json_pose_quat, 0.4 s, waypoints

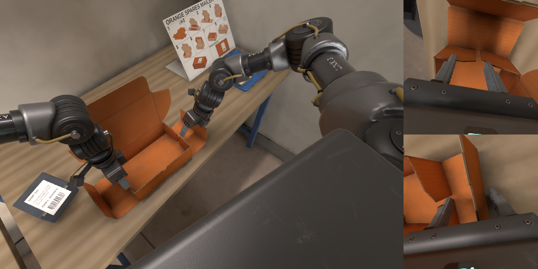R 537 -250 45, 20 32 -93, 22 -94 -28, 71. L 457 52 84, -8 -1 -100, 98 19 -8, 55. Base. Camera 107 -39 687, 49 -30 -82, -53 -85 0
{"right": {"position": [0.537, -0.250, 0.045], "rotation": [0.153, -0.977, -0.093, -0.115], "gripper": 0.071}, "left": {"position": [0.457, 0.052, 0.084], "rotation": [0.025, -0.637, -0.770, 0.029], "gripper": 0.055}, "base": [0.000, 0.000, 0.000]}

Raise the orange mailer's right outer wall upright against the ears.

{"right": {"position": [0.541, -0.260, 0.034], "rotation": [0.251, -0.960, -0.077, -0.099], "gripper": 0.056}, "left": {"position": [0.458, 0.053, 0.071], "rotation": [0.025, -0.638, -0.769, 0.030], "gripper": 0.057}}
